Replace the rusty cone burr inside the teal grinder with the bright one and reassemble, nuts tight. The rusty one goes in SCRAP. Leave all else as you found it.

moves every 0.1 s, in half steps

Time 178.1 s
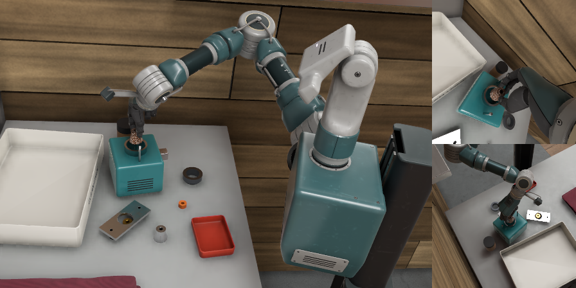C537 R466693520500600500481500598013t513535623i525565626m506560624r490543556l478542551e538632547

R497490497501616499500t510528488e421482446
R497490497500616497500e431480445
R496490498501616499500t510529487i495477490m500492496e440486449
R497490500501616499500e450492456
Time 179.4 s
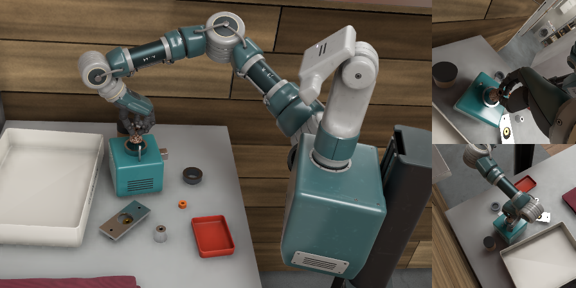C537 R466692519500600499594501534010t510534623i523564625m506554622r490543556l478542551e518628531

R501498507t500499500
R501500507t501499500i500502500m500502500
Rt502499500i500502500m500503500
R500502506t502496500i500505500m501507501
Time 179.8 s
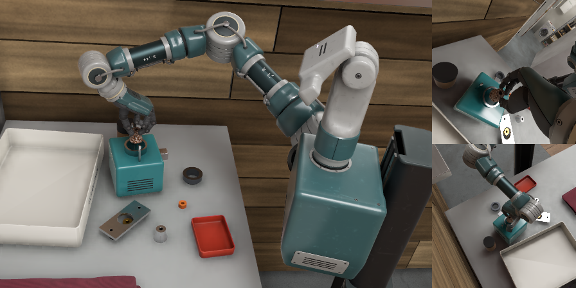C537 R466693519500600499594501534015t509531623i523567625m505556621r490543556l478542551e518628531

R501504507t504492501m501512503r500499502l500499501
R501508504t506492501m502515504r500498506l501498505
R503508500t506493501i500499500m501512504r500498504l501498504
Rt503498500m500504501r500499506l501498506
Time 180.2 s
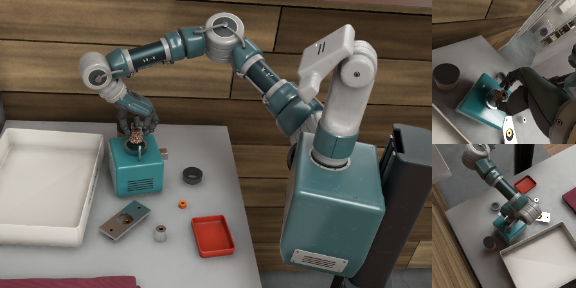C537 R466694521500600500594500533033t516522624i523570625m507572625r490541560l478540555e518629532

Rt500501500m500499500r500499505
Ri501500500l500500504
Rt499502500i501498500m500498500r500500503
R501500499t500507500i500493500m500493500
